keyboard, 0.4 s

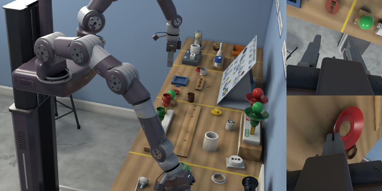R 221 968 1025, 51 80 -32, 68 -60 -42, 3. L 182 803 1876, 0 100 0, -11 0 -99, 54. Base. Camera 1792, 3 47 88, 100 -5 0

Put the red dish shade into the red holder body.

R> a3 r28 w17 q1 x3
